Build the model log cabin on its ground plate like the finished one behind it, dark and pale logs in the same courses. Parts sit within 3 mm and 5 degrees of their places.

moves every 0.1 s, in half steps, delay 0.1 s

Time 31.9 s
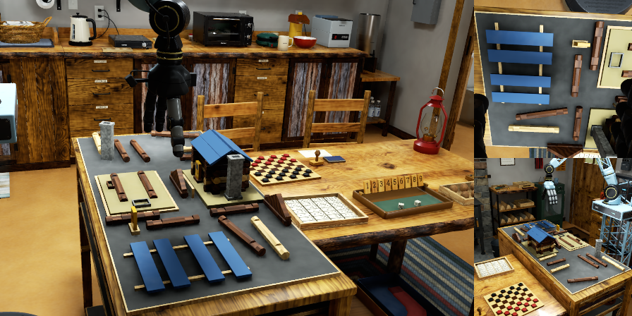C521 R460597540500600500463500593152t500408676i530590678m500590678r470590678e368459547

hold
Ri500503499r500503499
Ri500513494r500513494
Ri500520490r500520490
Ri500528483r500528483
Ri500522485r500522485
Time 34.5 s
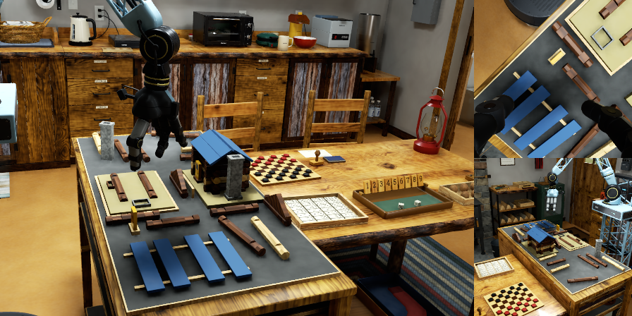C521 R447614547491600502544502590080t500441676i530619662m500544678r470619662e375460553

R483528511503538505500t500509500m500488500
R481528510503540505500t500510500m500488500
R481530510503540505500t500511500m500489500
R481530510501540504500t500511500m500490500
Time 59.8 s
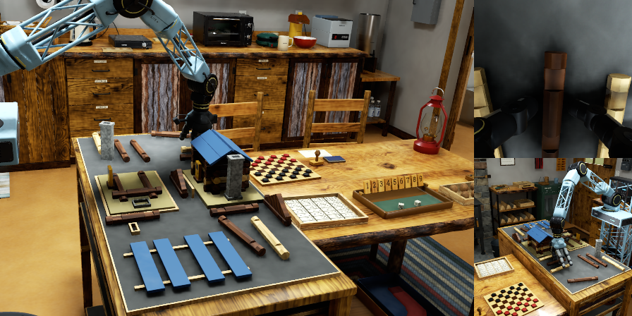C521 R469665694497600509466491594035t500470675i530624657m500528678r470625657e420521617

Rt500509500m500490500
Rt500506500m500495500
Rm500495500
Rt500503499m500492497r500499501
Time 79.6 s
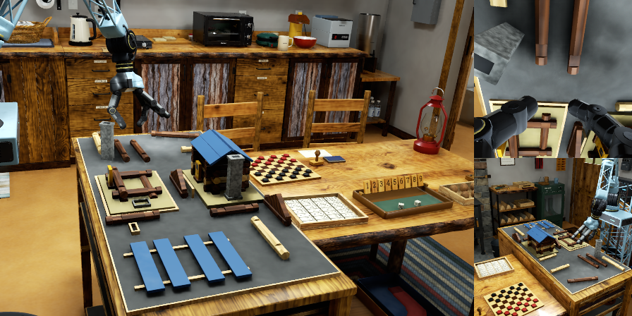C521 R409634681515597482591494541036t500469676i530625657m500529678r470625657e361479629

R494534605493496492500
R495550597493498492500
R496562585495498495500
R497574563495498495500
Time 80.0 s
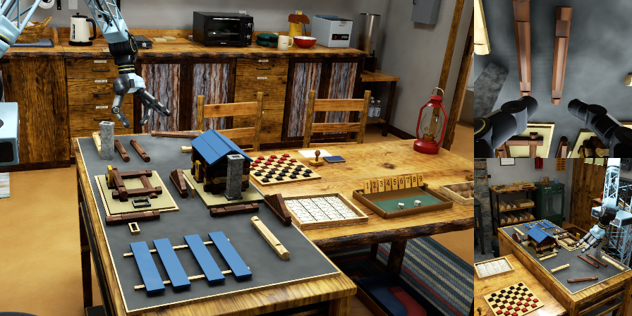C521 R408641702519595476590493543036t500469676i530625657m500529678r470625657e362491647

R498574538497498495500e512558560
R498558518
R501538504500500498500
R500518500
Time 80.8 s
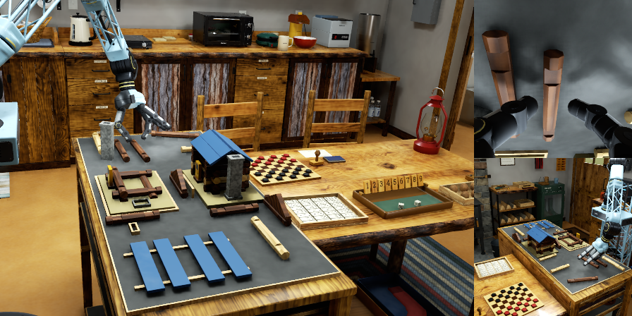C521 R407658711522594473590491543036t500469676i530625657m500529678r470625657e364504662

R500510500
R500522500
R500532500
R500532500498500500500
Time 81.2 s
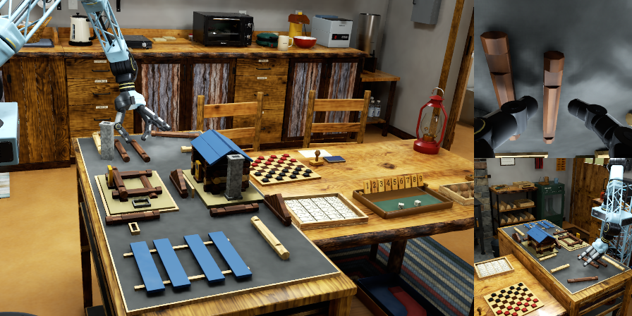C521 R407660711522594473590491543036t500469676i530625657m500529678r470625657e365505663

R500528500
R500522500
hold
hold
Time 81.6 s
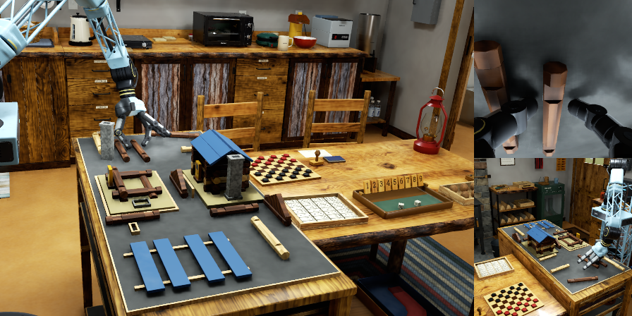C521 R407665712522593472590492543036t500469676i530625657m500529678r470625657e365509666

hold
Rt500503500m500496500
Rt500507500m500492500
Rt500510500m500493500
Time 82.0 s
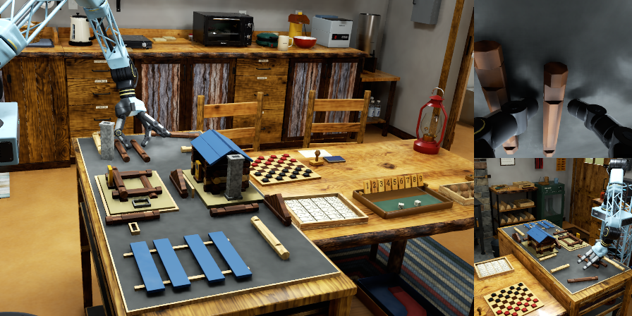C521 R407666712522594472590492543034t500470676i530625657m500527678r470625657e366509666

Rt500505500m500494500
Rt500505500m500495500
Rt500501500m500498499
Rt500511496i500498502m500483493r500498502
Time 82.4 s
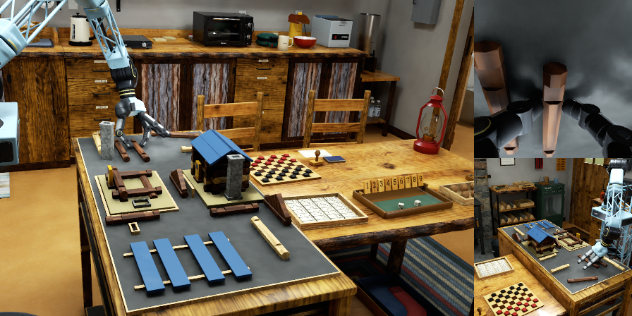C521 R407666712522594472590492543021t500476676i530625657m500521679r470625657e366509666

Rt500521491i500494505m500469484r500494505
Rt500526488i500491508m500463480r500491507
Ri500492507r500492507
Rt500526488i500492506m500461479r500492506
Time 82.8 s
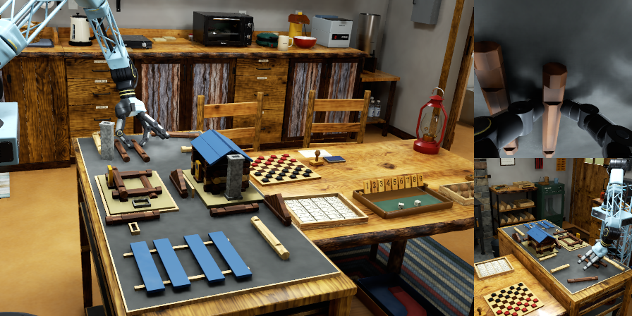C521 R407666712522594472590492543017t500478675i530618663m500519677r470617663e365510666

R500502500t500524490i500492506m500464482r500492506
Rt500527488i500494504m500460478r500492505
R500496500t500522491i500497502m500467484r500492505
R500484500m500466483r500493504
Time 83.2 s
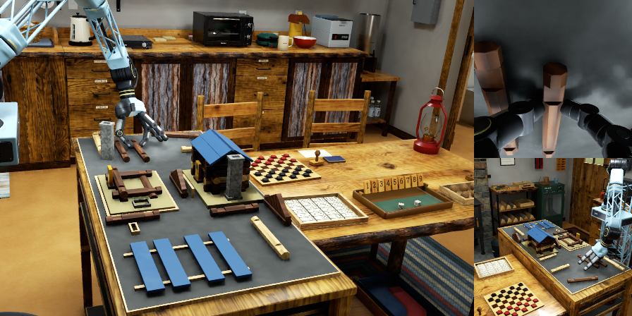C521 R407666712522593472590492543017t500478675i530608670m500519677r470608670e365510666

R501462496i500497502m500467484r500492504
R502436492t500516494i500496502m500474489r500492504
R506416481t500512496i500497501m500481493r500493504
R510408461498502500500r500494503
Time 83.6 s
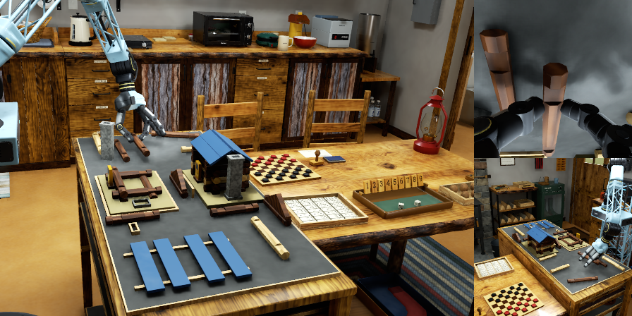C521 R407657711522594473590491544017t500478675i530604672m500519677r470599674e364505662

R517416438498504502500t500515495i500497501m500476490
R522434417t500518493i500495503m500472487r500499500
R528456402t500521491i500494503m500468484r500499500
R527476393498504500500t500524489m500464481
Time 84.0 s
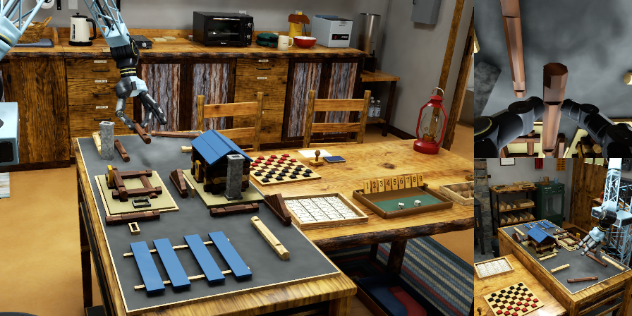C521 R411642697522594472590492542017t500478675i530600674m500519677r470595677e362492649

R528492391t500523490m500465482e509470449
R530504392496504499500t500520492i500497501m500469485r500499500e512478454
R530510392t500514495i500496502m500477490r500497501e513482460
R528516391498504502500t500512496m500481492r500498501
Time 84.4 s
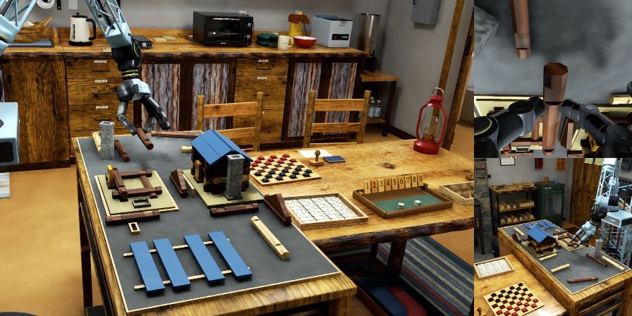C521 R418640675522593470591492540017t500478675i530596676m500519677r470593677e363485638

R527520393t500513495i500498501m500478491r500501500
R527526393498504500500i500499500m500480492r500501500
R527526393t500514495i500500499m500479491r500501499
R527526393498502500500t500517493i500501499m500474488r500501499
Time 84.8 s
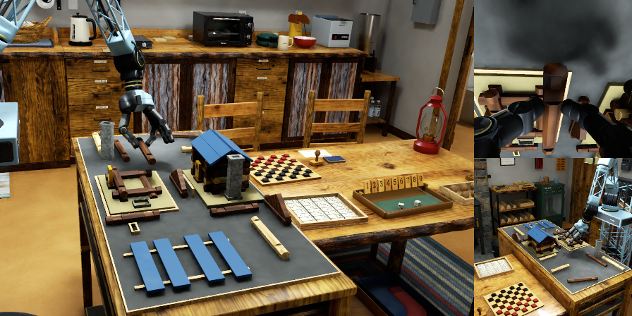C521 R424645654521593469592492538018t500478675i530593677m500519678r470593677e366483632

R526526399t500520492m500470486
R522530411498502500500t500519492m500471486
R516530438m500470486
R507528467t500522490m500466483
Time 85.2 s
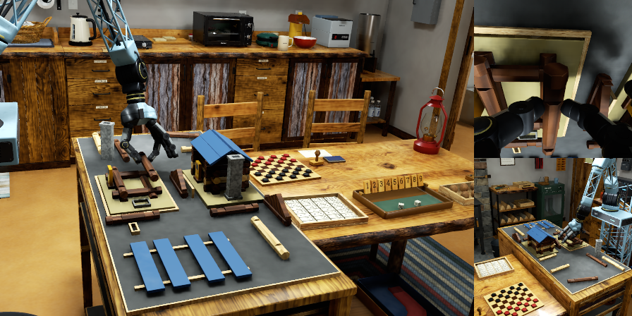C521 R429651634520593468592493537017t500478675i530594677m500519677r470594676e371483628

R503520488t500525489m500462480
Rt500520492i500499501m500469485r500498501
Rt500514494i500496502m500477490r500495502
Rt500512496i500497501m500481493r500497501
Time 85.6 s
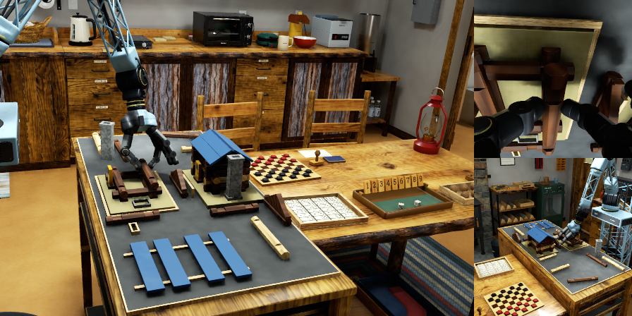C521 R430654632520593468592492537017t500478675i530594677m500519677r470593677e373486630

Ri500499500m500481492r500500501
R500502500t500512496i500502499r500502499
R498506500500500498500
R496510499501500496500
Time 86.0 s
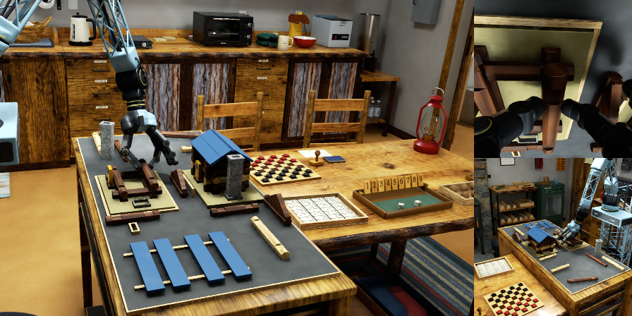C521 R430655632521593468592492537018t500478675i530592677m500519678r470592677e373486631

R496512501i500502499r500502499
R498510502500498498500
R500510500
R498510498
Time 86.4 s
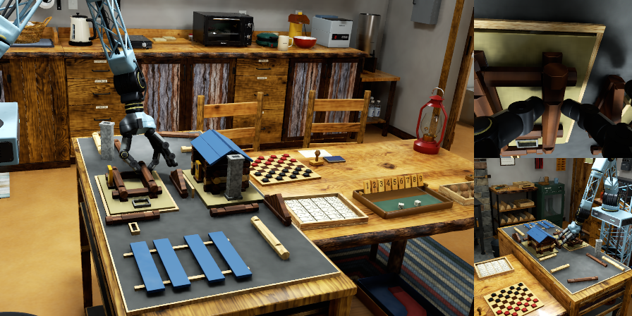C521 R429657632522592469592490538018t500478675i530594676m500519678r470594676e373487633

R500510500
R500510500
R500508500
R500506500t500506498m500490497
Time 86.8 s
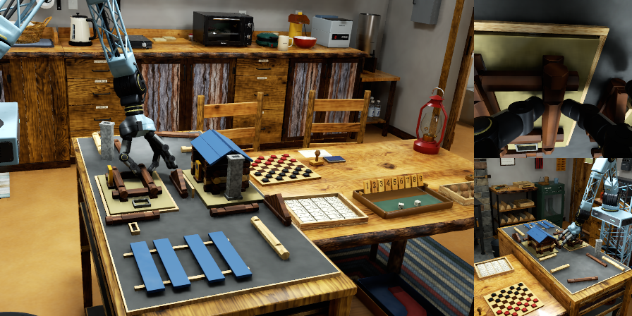C521 R429659632522592469592490538018t500478675i530594676m500519678r470594676e373488635

Rt500501500m500499500
Rt500499500m500501500
hold
Rt500499500m500501500
Rt500499500i500502499m500501500r500502499
Rt500496500m500504500
Rt500495500
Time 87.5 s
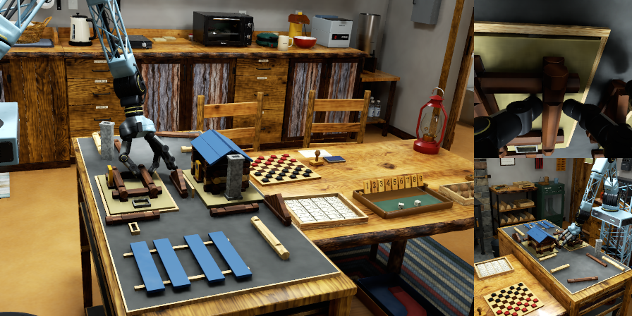C521 R429660632523592469592490538023t500476676i530594676m500522678r470594676e374489636

Rt500496500i500506497m500504500r500506497
Rt500499500i500515492r500517491
Ri500517490r500520488
Rt500500501i500516490r500516490
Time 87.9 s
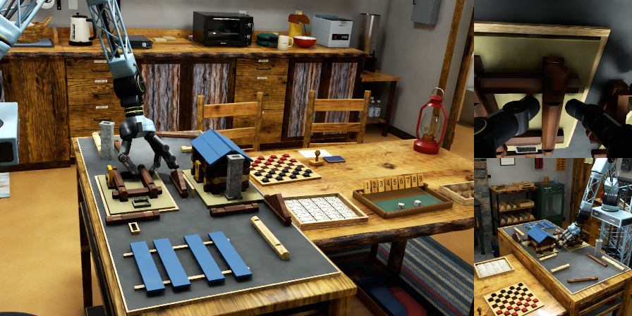C521 R429660632523592469592490538031t500472676i530601673m500526678r470601673e374489636

Rt500499500i500513491r500512491
Ri500510493r500509494
Ri500508494r500507494
R500494500i500505496
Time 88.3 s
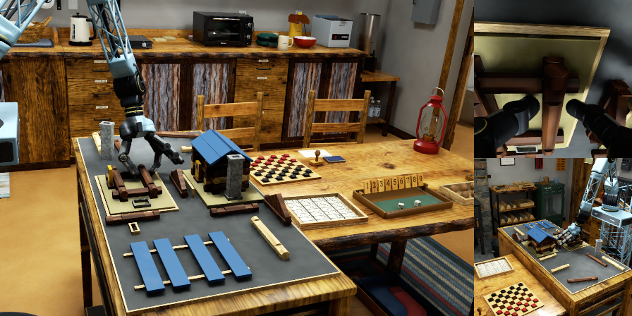C521 R429660632523592469592490538032t500471676i530619661m500526678r470620661e374489636

R500482500r500502498
R502460500500504500500
R502436502502508500500
R508414512503516503500t500498500m500502500
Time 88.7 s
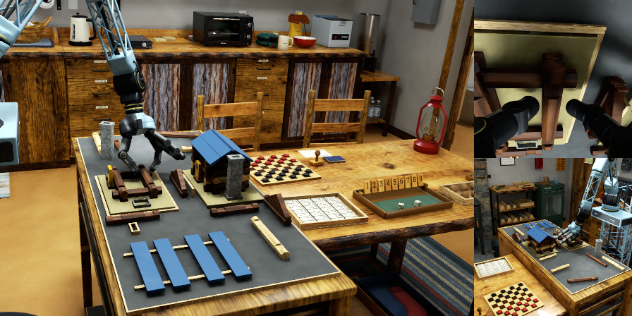C521 R429656632522592469592490537032t500471676i530625657m500526678r470624657e372486633

R515402526505526503500
R527404547507534504500t500499500
R537420567509538504500
R543442583509540504500
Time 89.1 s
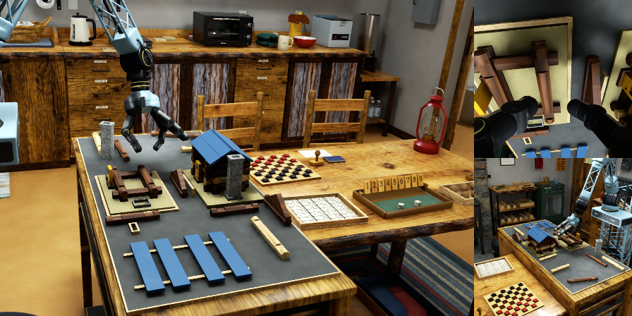C521 R432637637516594469597490522035t500469676i530625657m500528678r470624657e367478620

R546462588509540504500
R546478590510540502500
R545490585510540502500e543534528
R545498585510540500500
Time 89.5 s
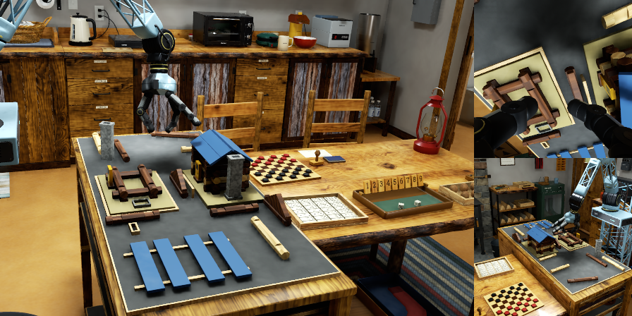C521 R440628654506596473600492494035t500469676i530625657m500528678r470624657e371481623

R543504583511538498500
R542506581511538498500
R540510580511538498500
R542514579511540496500
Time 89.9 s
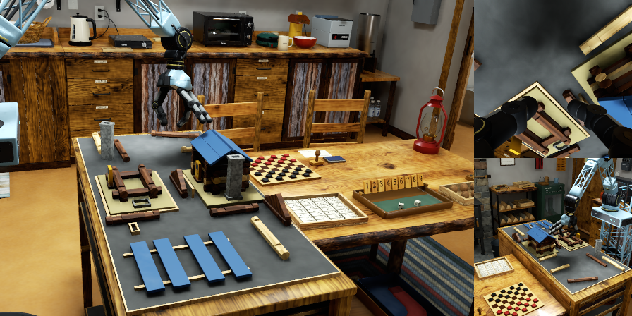C521 R448628672499598478594494466035t500469676i530625657m500528678r470624657e379489630

R542516581511540494500
R539518582511538494500
R541522583511538494500
R542530581510538494500
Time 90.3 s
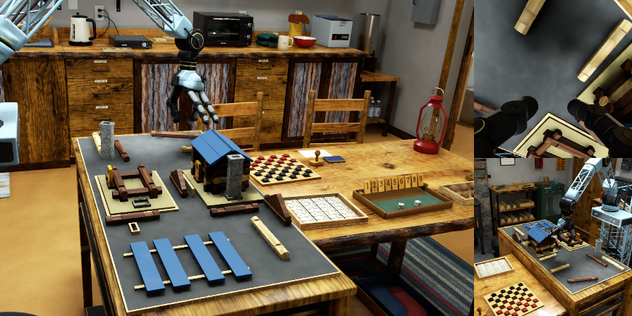C521 R456631689496599486580495441035t500469676i530625657m500528678r470624657e385498638

R541538583510538492500
R539552582510538492500
R538568578508538492500
R533580564508534492500
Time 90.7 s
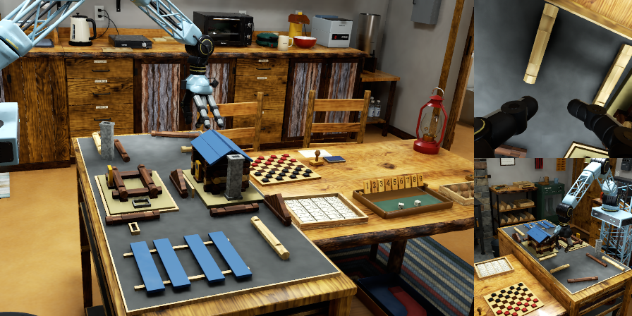C521 R464638706497600493561497421035t500469676i530625657m500528678r470624657e390510648

R521584545506528491500
R511572523506522493500
R506550510503514495500
R502528502503506497500
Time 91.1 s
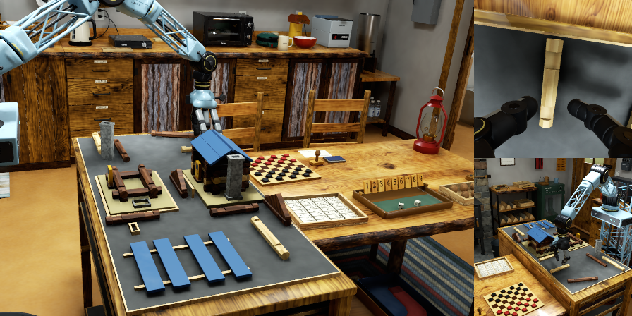C521 R469654717500600497543498410035t500469676i530625657m500528678r470624657e394523657

R498512500502502498500
hold
hold
hold
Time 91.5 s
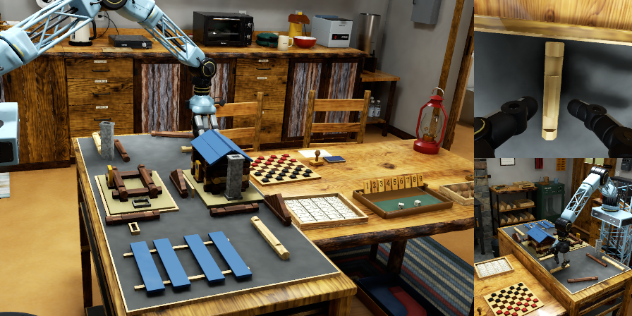C521 R469658717501600498540498408035t500469676i530625657m500528678r470624657e394524658

R502510500
R502520502
R502530502
R500530502500502500500
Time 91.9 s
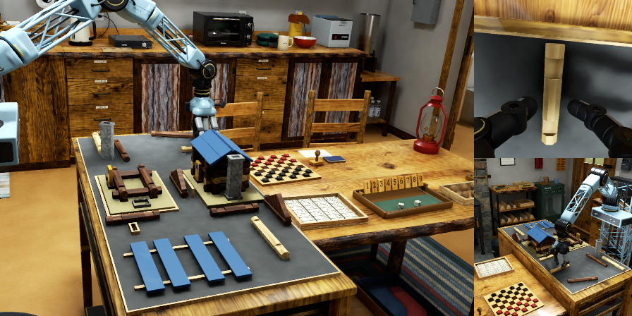C521 R469660717501600499540498408035t500469676i530625657m500528678r470624657e395526658

R498526500
R500518500
R500508500
hold
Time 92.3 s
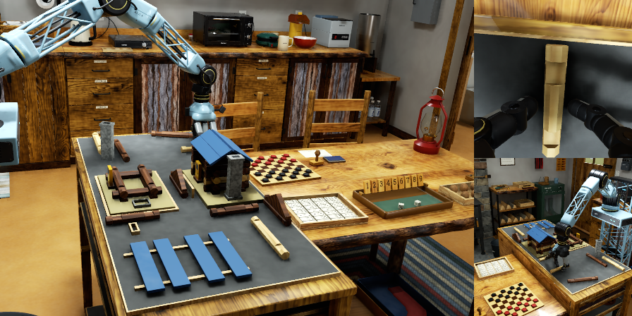C521 R469665718501600498539498408035t500469676i530625657m500528678r470624657e396529660

Rt500502500m500498500
Rt500505500m500494500
Rt500508500
Rt500505500m500494500
Rt500505500m500494500
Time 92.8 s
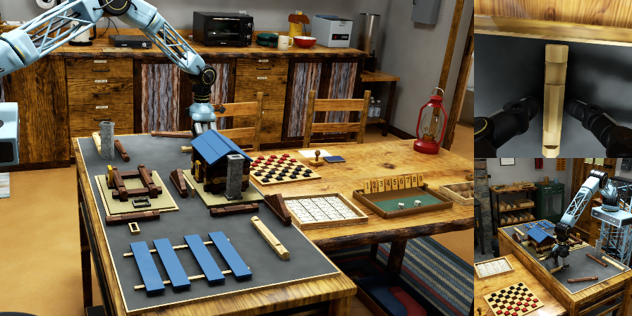C521 R469666718501600499539498408027t500473676i530625657m500524678r470624657e396529660

Rt500505500m500495500
Rt500505499m500491497r500499501
Rt500516494i500496503m500475489r500495504
Rt500524489i500492507m500463480r500493506
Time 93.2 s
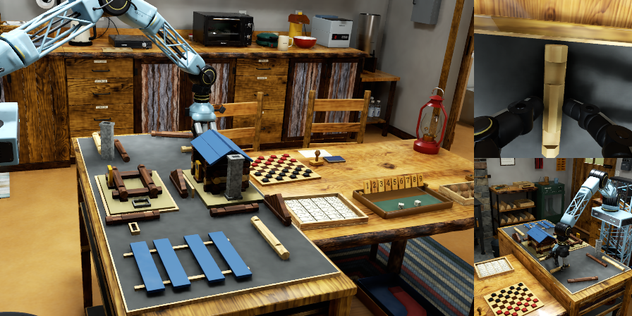C521 R469666718501600499539498408020t500477676i530625657m500521679r470624657e396529660

Rt500521491i500492506m500468484r500492506
Ri500492506m500469485r500492506
Ri500492506r500492506
Ri500492505m500470486r500492505
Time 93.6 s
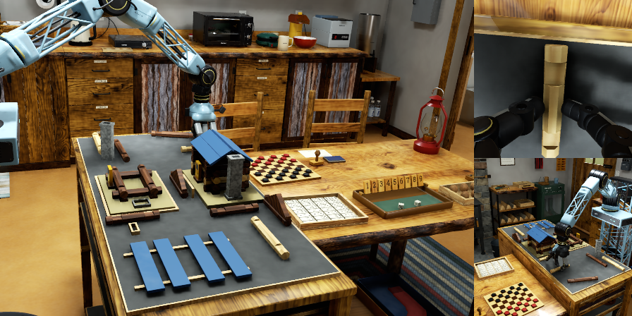C521 R469666718501600499539498408017t500478675i530615665m500519678r470616664e396529660

Ri500492505r500492505
R500488500t500519492i500492505r500492505
R500474498i500492505r500492505
R501446496i500492504r500492504
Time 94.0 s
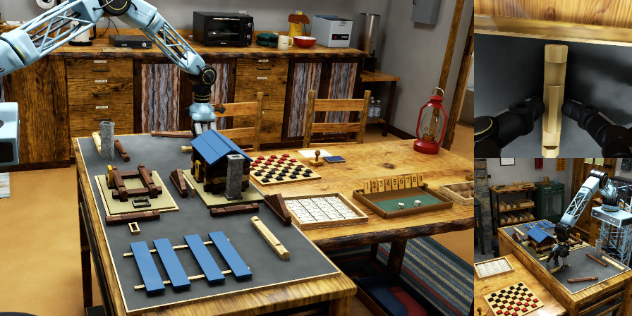C521 R469665718501600498539498408017t500478675i530606671m500519678r470606670e396529660

R498424491r500491504e487454477
R494404482e480438469
R490396469i500496502r500496502e473428463
R484398453e467422456
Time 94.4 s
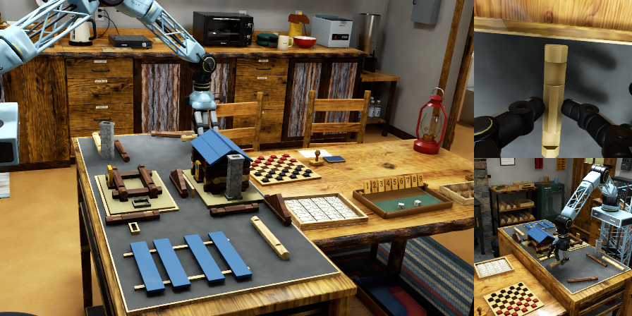C521 R469651716501600499539498408017t500478675i530598675m500519678r470596675e393520655

R477408438e466420450
R472422422e463420445
R470434412498502502500e464424441
R468450403
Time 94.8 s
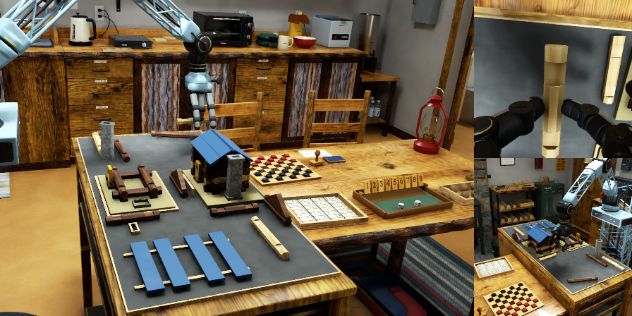C521 R465632704501600499539499408017t500478675i530595676m500519678r470595676e385503645

R465462396
R462472393
R462480391
R462490391
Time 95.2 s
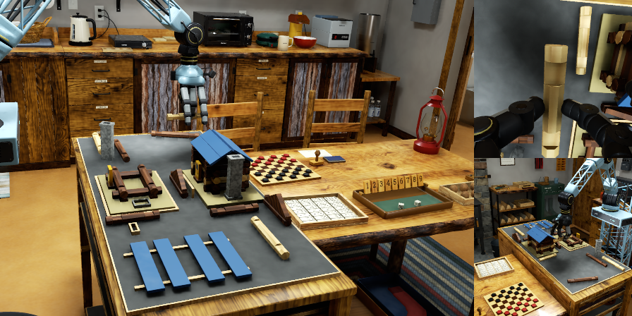C521 R458624684501600499539498408017t500478675i530595677m500519678r470595676e378489632

R462494391
R460498391
R460502391500502502500
R460506391
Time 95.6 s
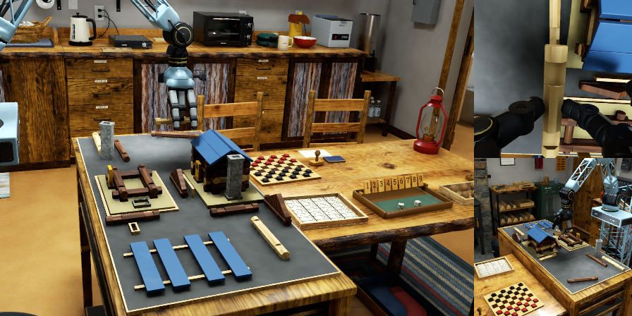C521 R451623661501600498539498408017t500478675i530595677m500519678r470595676e372480620

R462508391
R462508391
R462510393
R462514393498502500500
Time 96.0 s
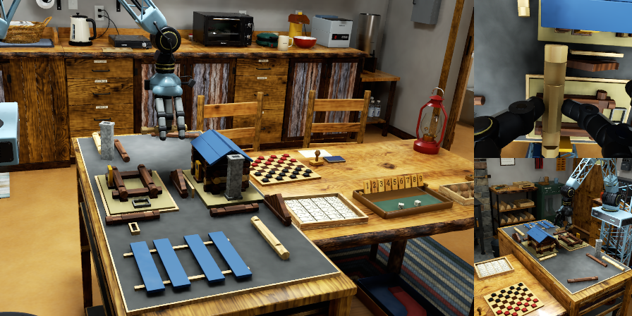C521 R443624639501600499538499407017t500478675i530595677m500519678r470595676e366474609

R462522393
R463530398
R464542400
R466556411
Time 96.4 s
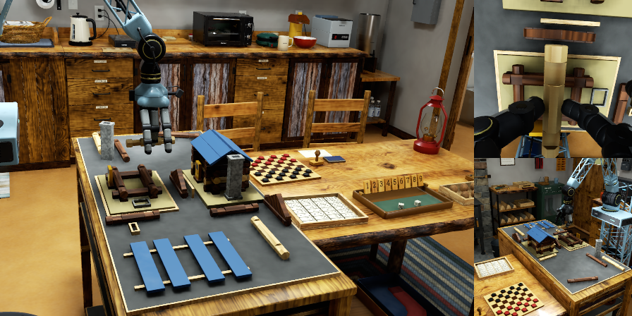C521 R436629617501600498537498407017t500478675i530595677m500519678r470595676e363471601

R472570422
R481580447
R489580467
R495560487
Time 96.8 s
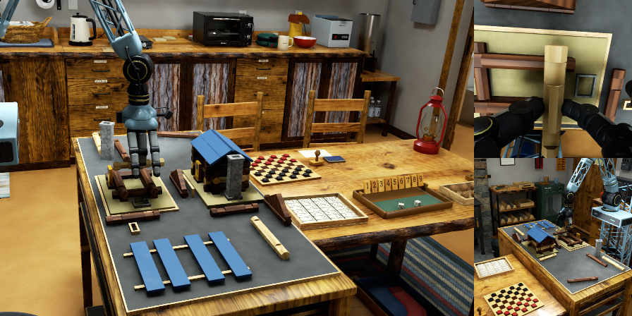C521 R431642602501600498537498407017t500478675i530595677m500519678r470595676e372474598

R495538495
R498516500
hold
Rm500471487
